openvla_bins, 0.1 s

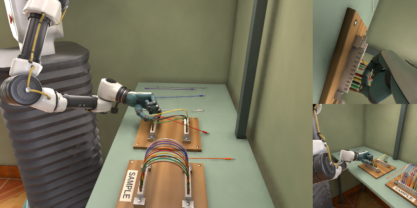R -3 59 941, 47 67 -58, 87 -23 44, 0, tips 17 40 107, 19 51 108, 7 44 66, -10 42 58, -22 41 53. Base. Camera 513, -1 -90 -44

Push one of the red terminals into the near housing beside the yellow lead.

128 129 129 128 128 128 0 128 127 128 128 129 128 128 128 128 128 128 129 128 128 129 128 128 128
